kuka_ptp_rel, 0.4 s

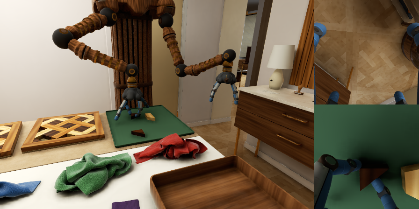R joints 53 72 -125 114 57 -68 47, 505 -208 30, 0 0 -100, 90 44 0, 36, tips 0 -28 178, 140 0 163, 0 28 178, -140 0 162. L joints 10 25 6 91 -3 -115 74, 680 392 117, 0 0 -100, 0 -100 0, 195, tips 0 110 179, 110 0 179, 0 -110 179, -110 0 179. Torso joints 464. Base. Camera 1557 -540 466, -85 41 -32, 43 90 1

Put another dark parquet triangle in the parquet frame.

R: PTP_REL {A1 0.11, A2 1.67, A3 0.90, A4 1.91, A5 1.34, A6 -0.71, A7 0.63}
R: GRIP(21.4)
R: SET_thumb({thumb_x 0.0, thumb_y 1.0, thumb_z 0.2})
R: SET_index({index_x -9.0, index_y 0.0, index_z 6.0})
R: SET_ring({ring_x 9.9, ring_y 0.0, ring_z 6.5})
L: PTP_REL {A1 0.00, A2 0.01, A3 0.00, A4 0.06, A5 0.00, A6 -0.06, A7 0.00}
